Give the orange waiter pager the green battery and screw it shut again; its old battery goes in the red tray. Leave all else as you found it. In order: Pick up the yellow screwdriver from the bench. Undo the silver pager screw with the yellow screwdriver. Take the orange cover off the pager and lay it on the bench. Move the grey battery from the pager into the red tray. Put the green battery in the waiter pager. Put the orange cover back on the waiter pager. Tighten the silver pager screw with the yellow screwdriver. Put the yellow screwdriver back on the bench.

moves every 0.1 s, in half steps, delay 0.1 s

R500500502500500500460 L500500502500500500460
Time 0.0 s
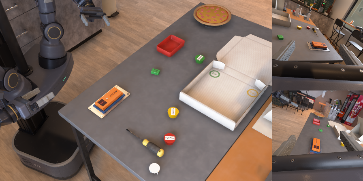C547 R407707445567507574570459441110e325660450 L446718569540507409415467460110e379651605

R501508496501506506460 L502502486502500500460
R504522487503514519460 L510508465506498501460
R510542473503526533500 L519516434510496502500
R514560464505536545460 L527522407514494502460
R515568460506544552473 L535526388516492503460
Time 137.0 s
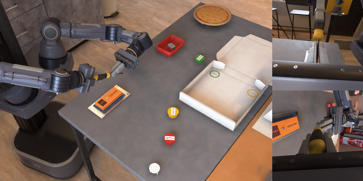C547 R457722479556553564535415540029e350666440 L465730488435521427425500566005e462747591

hold
hold
hold
hold
R495494495
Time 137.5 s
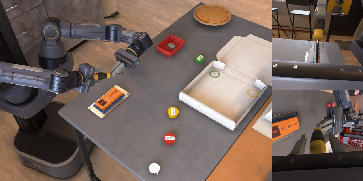C547 R457722479556553564535415540054e349666440 L466730488435521427425500566005e462747591

R484486485
R473474469 L503504505
R460462457 L516514513500496500500
R455456450 L529524497506484501500
R453456452 L535526457512464500500
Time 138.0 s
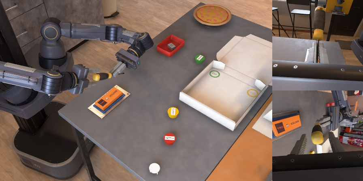C547 R450715471556553564535415540054e342663444 L469733489439522424422499563005e462748593

R458462457 L536524419518448501500
R467470466 L541526399522436502500
R479482480 L544526392524432502500
R491492490 L546526392524430500500
L543526396524430500500
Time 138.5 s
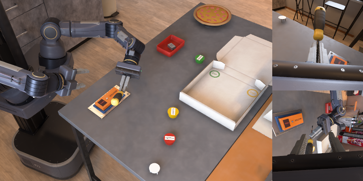C547 R443708463556553564535415540054e337660448 L480740465483538409401490514005e463736589

L543526402524432500500
L540524407522436500500
L541520409522436500500
L540520415520438499500
L540520415520436499500
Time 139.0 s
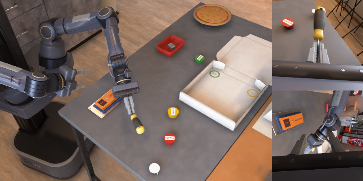C547 R443709463556553564535415540054e337661448 L491747440531556424410492457005e456705562

L538524419520438499500
L529536432516448499500
L520550455512462498500
L509560481507480497500
L501560494502492498500
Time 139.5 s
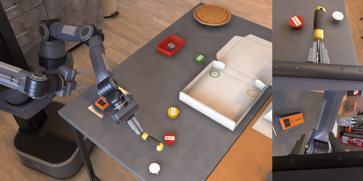C547 R443709463556553564535415540054e337661448 L497759426557565449433500426005e441711531

L500548502
L499532504
L497514504
hold
L498500502
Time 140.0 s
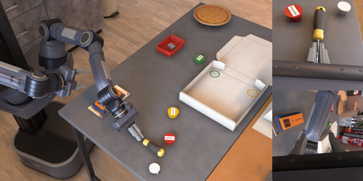C547 R443709463556553564535415540054e337661448 L498766426557564449433500426005e441714530

hold
hold
L498500502500500500523
hold
hold
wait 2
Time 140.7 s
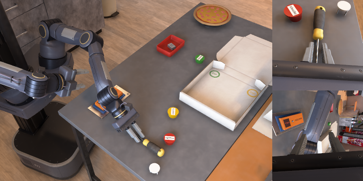C547 R443709463556553564535415540054e337661448 L497766426557564449433501425028e441715529

hold
L499494504
L495478507
L490462511
R497498504 L486446514
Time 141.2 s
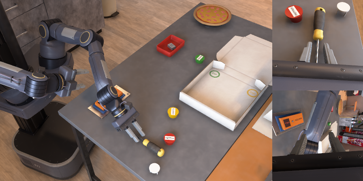C547 R443709463556553564535415540054e337661448 L497763426557564449433501425028e441712531

L481436517
L476422522
L476414524
L481432519
L490466511
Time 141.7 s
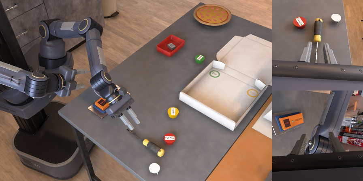C547 R443709463556553564535415540054e337660448 L492745431558564449433500425028e441699537

hold
hold
hold
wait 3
L497498504
hold
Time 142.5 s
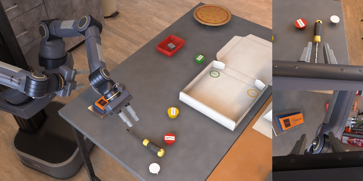C547 R443709463556553564535415540054e337660448 L491744431557564449433500425028e441699537

hold
hold
hold
hold
hold
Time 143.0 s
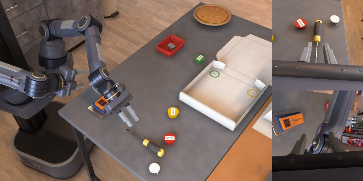C547 R443709463556553564535415540054e337660448 L491744431557564449433500425028e441699538

hold
L499498504
hold
hold
hold
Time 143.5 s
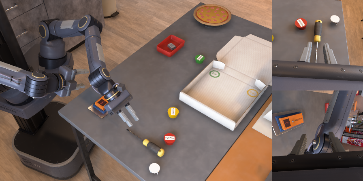C547 R443709463556553564535415540054e337660448 L491744431557564449433500425028e441699538

hold
hold
hold
hold
hold
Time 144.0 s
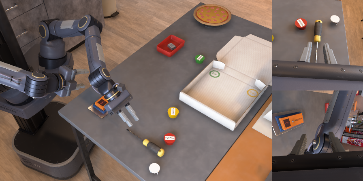C547 R443709463556553564535415540054e337660448 L491744431557564449433500425028e441699538

done
